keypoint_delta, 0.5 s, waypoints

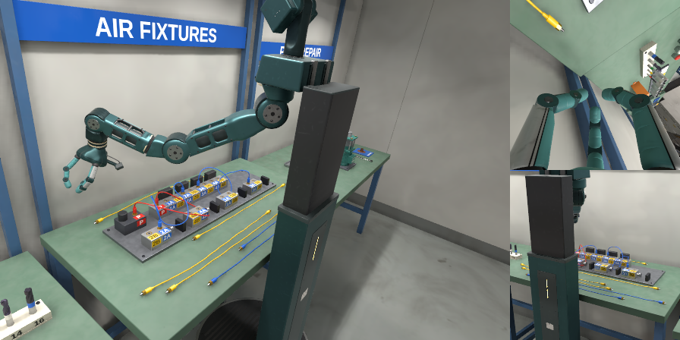R -540 559 946, -32 81 -49, -9 -54 -84, 27, tips 0 -22 152, 18 11 153, -19 11 153. Base. Camera 730, 5 41 91, 99 -12 0

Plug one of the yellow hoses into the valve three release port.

R491493491521520553582550546t500500500i500500499m500500500 B500500500
